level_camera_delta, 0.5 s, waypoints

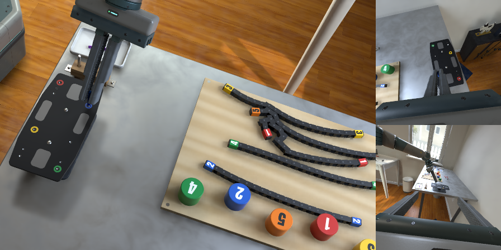R -464 596 703, 87 30 -40, -38 -12 -92, 128. L -23 756 528, -21 82 -53, -93 0 36, 6. Camera 839, 16 83 53, 98 -19 0

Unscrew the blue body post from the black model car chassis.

R500500500500500500500 L499499500500472500494
